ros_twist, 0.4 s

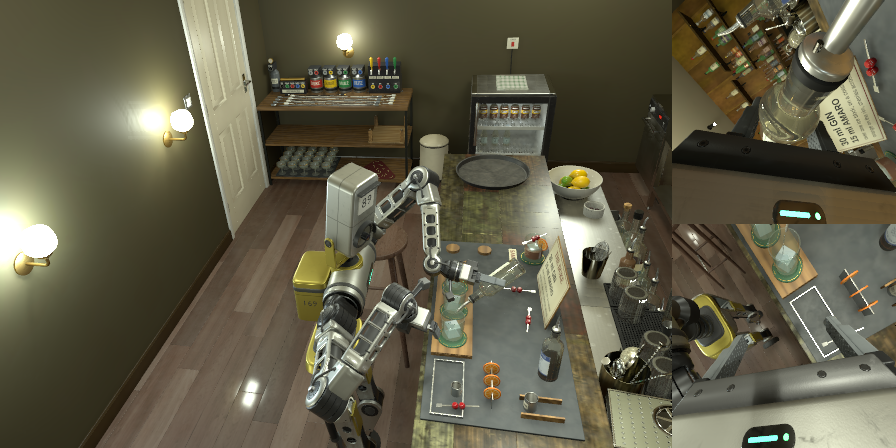R 276 -232 222, 18 46 -87, 93 -36 0, 110. L 509 8 199, 98 -17 -13, 3 72 -69, 55. Base. Camera 361 -1300 1249, -22 82 -54, 98 20 -8

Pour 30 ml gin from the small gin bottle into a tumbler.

right_twist: {linear: {x: 0.000, y: 0.000, z: 0.000}, angular: {x: 0.00, y: 0.00, z: 0.00}}
right_gripper: {position: 0.110}
left_twist: {linear: {x: -0.020, y: -0.011, z: 0.034}, angular: {x: 0.13, y: -0.24, z: 0.00}}
left_gripper: {position: 0.045}
cmd_vel: {linear: {x: 0.000, y: 0.000}, angular: {z: 0.000}}
